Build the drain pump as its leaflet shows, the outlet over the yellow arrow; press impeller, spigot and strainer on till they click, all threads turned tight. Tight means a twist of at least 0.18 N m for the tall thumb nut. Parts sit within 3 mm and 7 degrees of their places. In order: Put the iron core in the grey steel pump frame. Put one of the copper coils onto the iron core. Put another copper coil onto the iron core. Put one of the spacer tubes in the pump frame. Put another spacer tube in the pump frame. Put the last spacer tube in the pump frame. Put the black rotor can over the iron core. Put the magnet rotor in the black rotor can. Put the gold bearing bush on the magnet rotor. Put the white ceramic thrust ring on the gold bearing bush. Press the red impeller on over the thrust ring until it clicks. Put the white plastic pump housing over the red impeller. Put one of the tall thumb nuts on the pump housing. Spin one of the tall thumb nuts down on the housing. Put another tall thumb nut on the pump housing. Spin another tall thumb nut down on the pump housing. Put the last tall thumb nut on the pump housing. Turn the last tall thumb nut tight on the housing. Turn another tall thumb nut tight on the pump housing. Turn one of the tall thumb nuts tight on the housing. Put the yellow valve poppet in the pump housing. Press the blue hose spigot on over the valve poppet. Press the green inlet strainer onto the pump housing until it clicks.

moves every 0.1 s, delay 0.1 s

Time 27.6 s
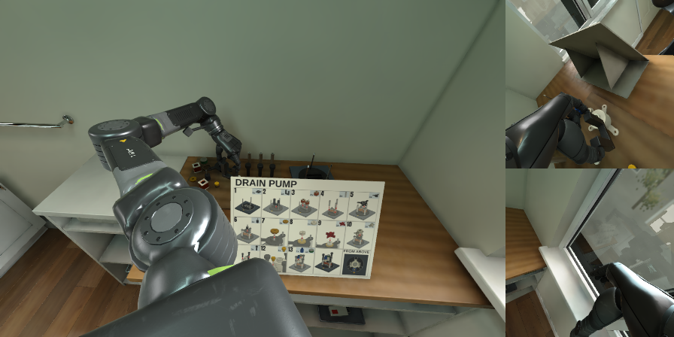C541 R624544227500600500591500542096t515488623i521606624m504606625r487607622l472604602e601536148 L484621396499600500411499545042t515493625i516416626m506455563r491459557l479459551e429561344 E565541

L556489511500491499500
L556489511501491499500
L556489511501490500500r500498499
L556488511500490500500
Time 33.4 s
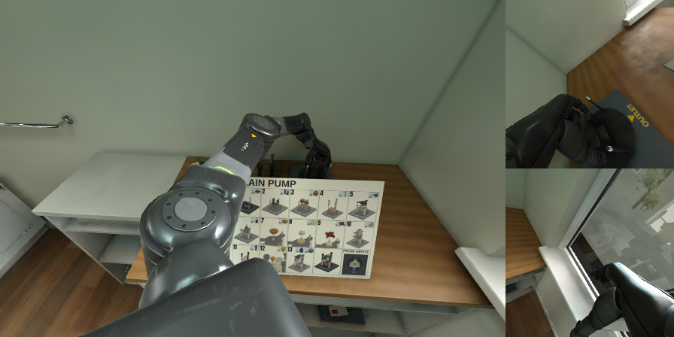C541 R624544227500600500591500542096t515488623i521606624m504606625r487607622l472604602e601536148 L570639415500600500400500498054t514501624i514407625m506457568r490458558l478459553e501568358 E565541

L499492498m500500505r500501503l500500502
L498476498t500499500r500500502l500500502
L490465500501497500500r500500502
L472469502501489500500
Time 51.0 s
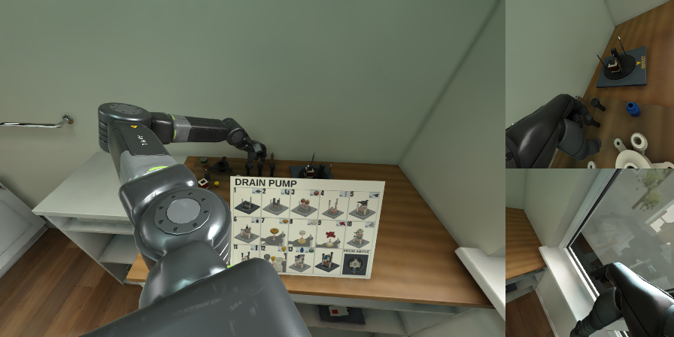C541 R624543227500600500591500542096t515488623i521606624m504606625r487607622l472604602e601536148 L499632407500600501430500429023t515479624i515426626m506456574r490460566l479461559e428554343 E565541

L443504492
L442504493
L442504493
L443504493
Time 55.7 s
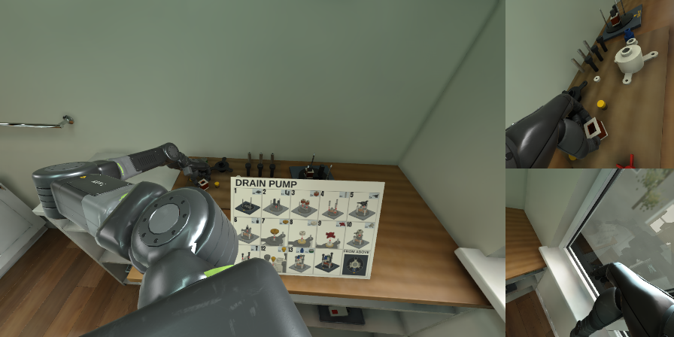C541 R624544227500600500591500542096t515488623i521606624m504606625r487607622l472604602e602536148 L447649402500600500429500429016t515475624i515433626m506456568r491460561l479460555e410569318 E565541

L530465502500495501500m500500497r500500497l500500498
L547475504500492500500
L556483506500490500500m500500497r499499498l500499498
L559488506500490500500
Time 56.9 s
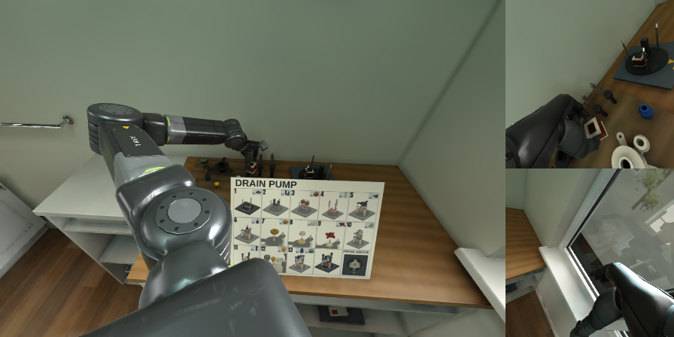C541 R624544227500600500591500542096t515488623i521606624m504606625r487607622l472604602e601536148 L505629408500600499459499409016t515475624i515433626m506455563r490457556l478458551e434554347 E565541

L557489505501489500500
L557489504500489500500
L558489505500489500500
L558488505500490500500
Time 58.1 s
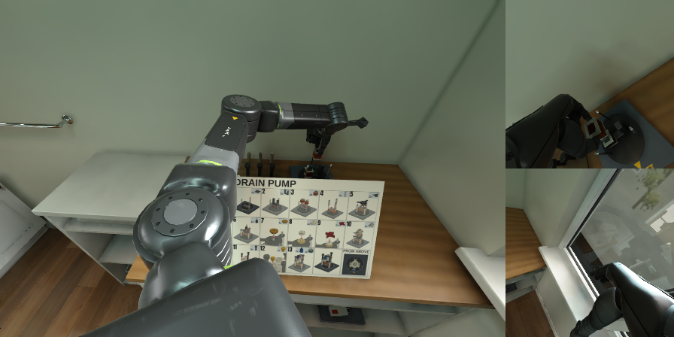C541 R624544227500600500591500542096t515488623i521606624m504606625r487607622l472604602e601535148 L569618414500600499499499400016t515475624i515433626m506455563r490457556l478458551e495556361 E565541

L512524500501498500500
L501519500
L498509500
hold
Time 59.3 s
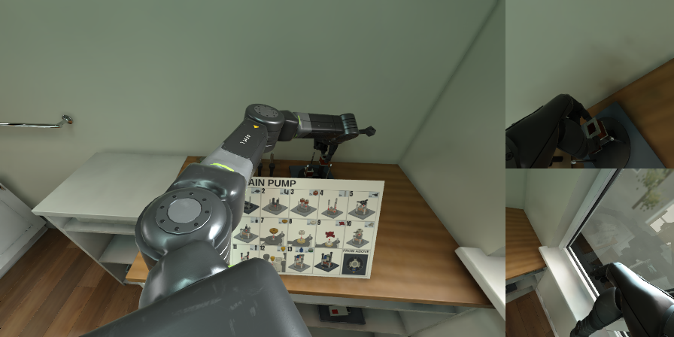C541 R624543227500600500591500542096t515488623i521606624m504606625r487607622l472604602e601535148 L575627415500600500504500400016t515475624i515433626m506455563r490457556l478458551e505561358 E565541

hold
hold
L499499499
L499501499
L498503499501500500500
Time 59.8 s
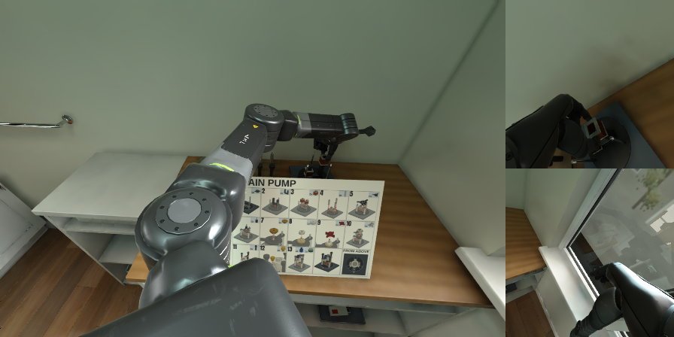C541 R624543227500600500591500542096t515488623i521606624m504606625r487607622l472604602e601535148 L575627415500600500504500400016t515475624i515433626m506455563r490457556l478458551e505561358 E565541

L499503499
L499503499
L500503499
L500504499
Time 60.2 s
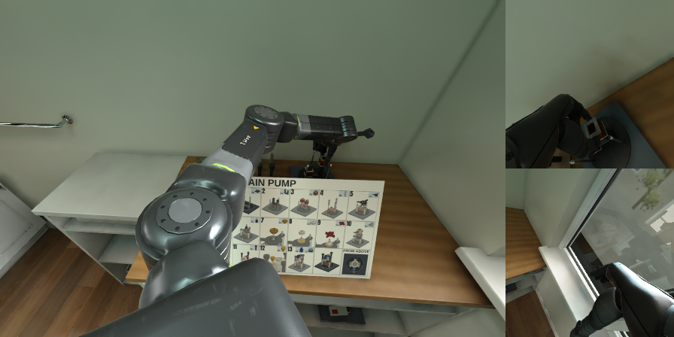C541 R624543227500600500591500542096t515488623i521606624m504606625r487607622l472604602e601535148 L575629415500600501504501400016t515475624i515433626m506455563r490457556l478458551e505562358 E565541

L499504499
L499503499
L499503499
L500502499
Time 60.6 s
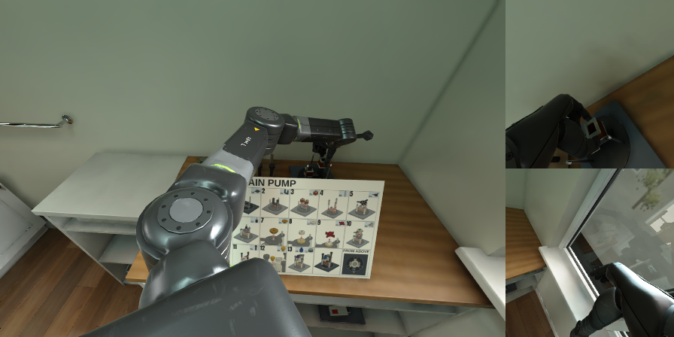C541 R624543227500600500591500542096t515488623i521606624m504606625r487607622l472604602e601535148 L575631415500600501504501400016t515475624i515433626m506455563r490457556l478458551e505563358 E565541

hold
hold
L499498498
hold
hold
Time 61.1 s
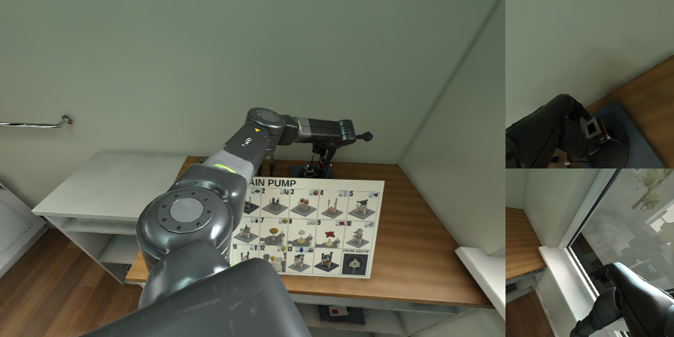C541 R624543227500600500591500542096t515488623i521606624m504606625r487607622l472604602e601535148 L575632415500600501504501400016t515475624i515433626m506455563r490457556l478458551e505563358 E565541

L499513499
L499526499
L500529499e509512494
L500520499e506507495
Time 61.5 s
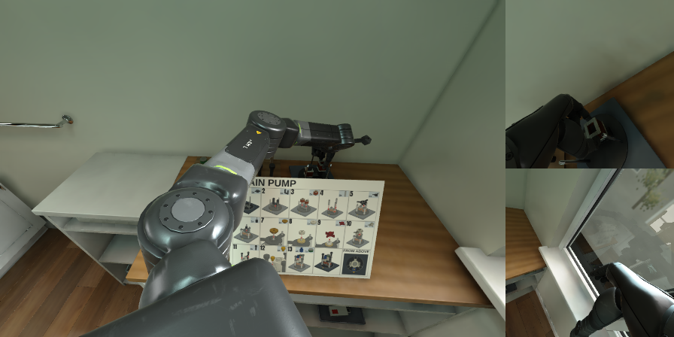C541 R624543227500600500591500542096t515488623i521606624m504606625r487607622l472604602e601535148 L575637415500600500504500400016t515475624i515433626m506455563r490457556l478458551e507566357 E565541

L499512499
L498508498
L499503499
hold
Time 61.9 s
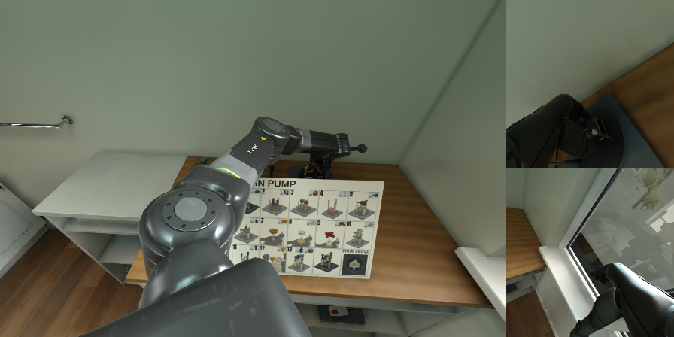C541 R624544227500600500591500542096t515488623i521606624m504606625r487607622l472604602e600536148 L575644415500600501504501400016t515475624i515433626m506455563r490457556l478458551e508569356 E565541

hold
L499500499
hold
Lt500491498i501510498
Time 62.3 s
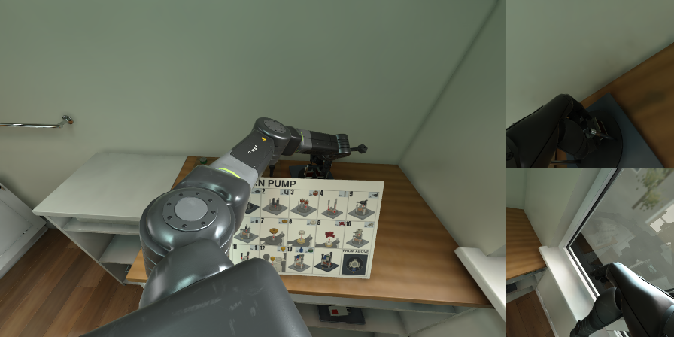C541 R624544227500600500591500542096t515488623i521606624m504606625r487607622l472604602e601536148 L575644415500600501504501400016t515475624i515433626m506455563r490457556l478458551e509569356 E565541

Lt500499500i500500501
Lt500501500i500499500
Lt500502500i500499500
Lt500502500i500499499
Lt500502500i500498500
Lt500504500i500495500m500501504r500502504l500500502
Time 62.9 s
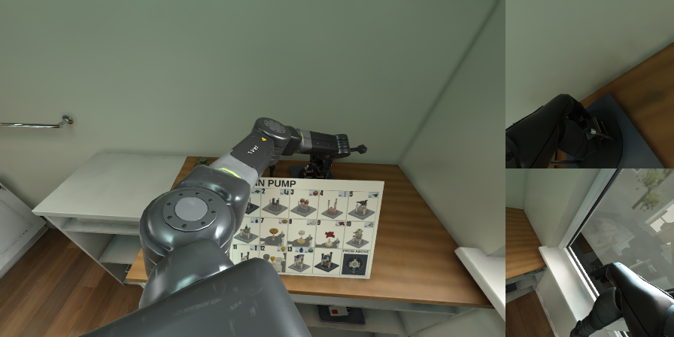C541 R624544227500600500591500542096t515488623i521606624m504606625r487607622l472604602e601536148 L575645415500600501504501400020t515478624i515431626m506455563r490457556l478458551e509569356 E565541

Lt500503500i500496500m500500506l500501503
Lt500501500m500500506r500502507l501503504
Lm500500504r500500504l501502505
L500490499m500500504r500500504l500500503
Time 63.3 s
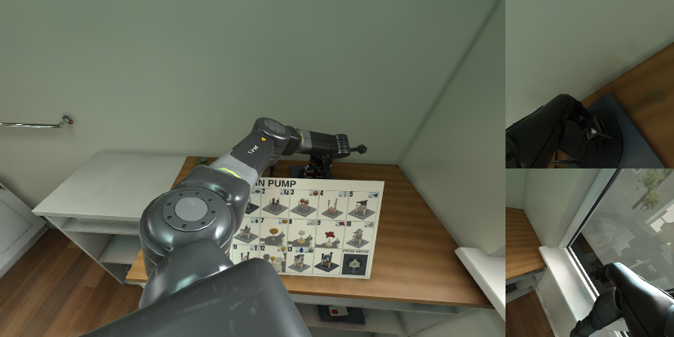C541 R624544227500600500591500542096t515488623i521606624m504606625r487607622l472604602e601536148 L575644415500600501504501400025t515481624i515426626m506456569r490459561l479461555e509569356 E565541

L500474499i500501500m500500505l500500503
L500460500r500500502
L499454499r500500502
L499463498m500500501l500500501
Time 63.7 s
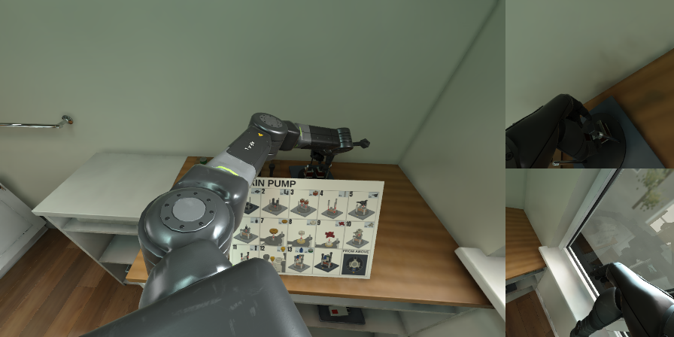C541 R624544227500600500591500542096t515488623i521606624m504606625r487607622l472604602e601535148 L575634415500600501504501400024t515480624i515427626m506456573r490459564l478461558e505564358 E565541

L499478499r500501501
hold
hold
hold
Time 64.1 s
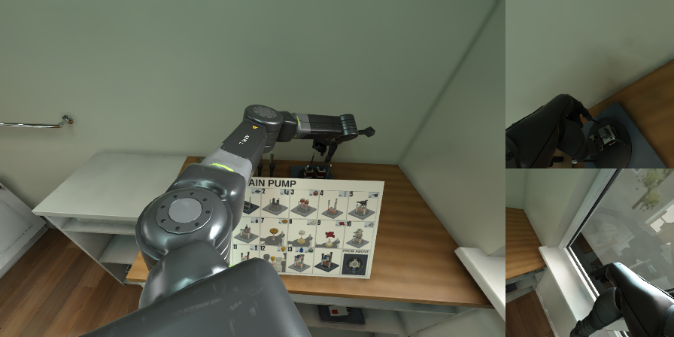C541 R624544227500600500591500542096t515488623i521606624m504606625r487607622l472604602e601536148 L575627415500600501504501400024t515480624i515427626m506456574r490460566l478461559e505562359 E565541

hold
Lt500503501i501495501m500500505
Lt500513502i501485501m499496522
Lt500524500i503476500m498474543
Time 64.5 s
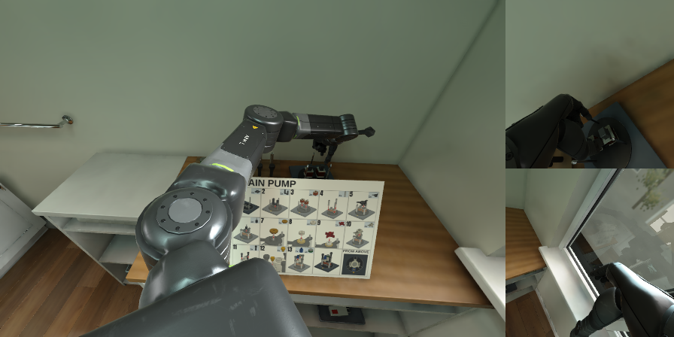C541 R624544227500600500591500542096t515488623i521606624m504606625r487607622l472604602e601535148 L575627415500600501504501400027t515482625i515424626m506457577r490460566l478461559e504562358 E565541

Lt500527498i506475498m499449544
Lt500520497i506483498m499447528
Li506491498m502461508
Li503497499m502481500
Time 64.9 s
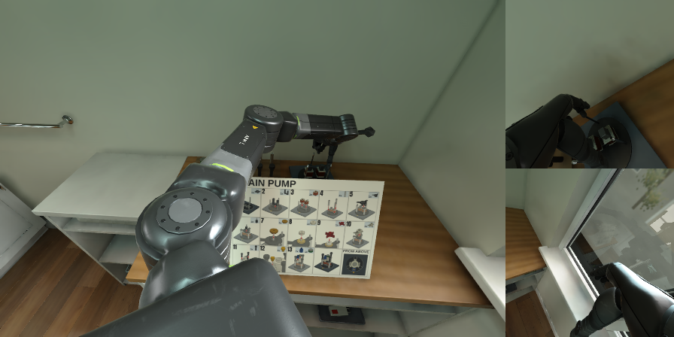C541 R624544227500600500591500542096t515488623i521606624m504606625r487607622l472604602e601535148 L575627415500600501504501400096t515511623i522396625m505401626r490460566l478461559e504562358 E565541

hold
L498497499t500498501i500503501m501503500
L489493503t500492501i500509501m500511500
L478488508t500489501i500514501m500512500e481491506
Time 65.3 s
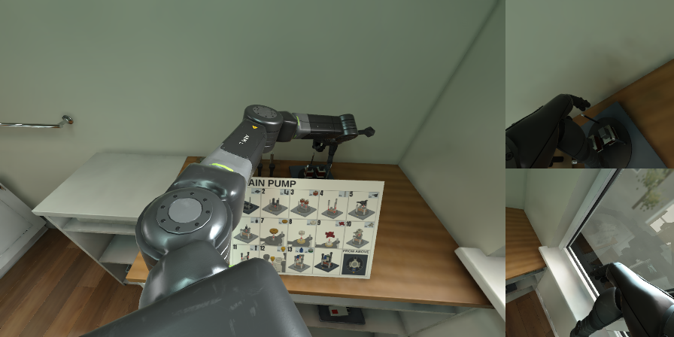C541 R624544227500600500591500542096t515488623i521606624m504606625r487607622l472604602e600535148 L574626415500600501504501400096t515510624i523398626m507399625r490460566l478461559e503561359 E565541

L465489514t500487501i500512500m500512500
L456494518i500510500m500512500
L450498521i500511500m500512500
L449499521t500497498i500511500m500512500
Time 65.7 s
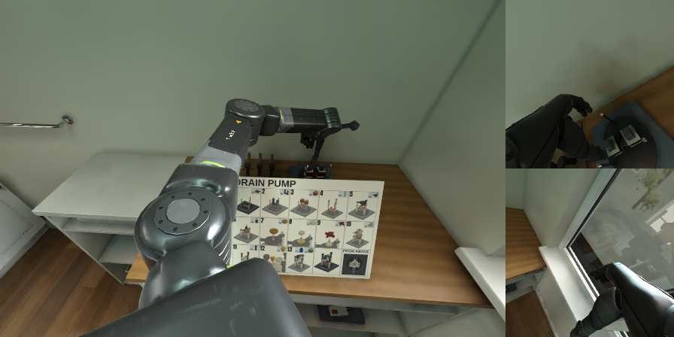C541 R624544227500600500591500542096t515488623i521606624m504606625r487607622l472604602e601535148 L558624422500600501504501400067t515496625i523414626m506415625r490460566l478461559e490559362 E565541

L450499521t500492499i500511500m500512500
L451498520t500490500i500512500m500512500
L451498520t500489500i500507500m500505500
L451499520t500489500i500506500m500505500
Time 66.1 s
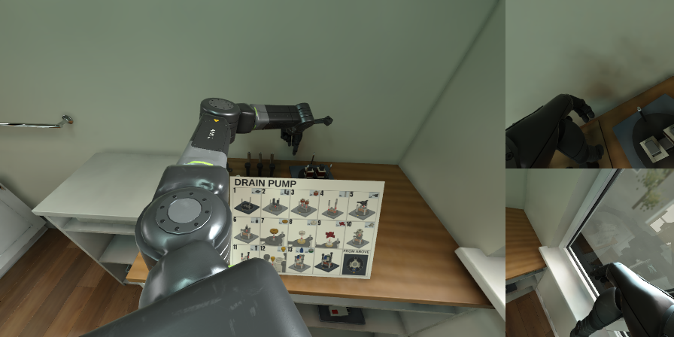C541 R624544227500600500591500542096t515488623i521606624m504606625r487607622l472604602e601536148 L539624431500600500504500400044t515487625i523428626m506428625r490460566l478461559e475558362 E565541

L454503519t500489500
L460508516t500499500i500503500
L475516510t501495499i500505499m500505499r500500499l501500499
L489521504500500500500t500497500i500501500m500501500r499500500l501500501
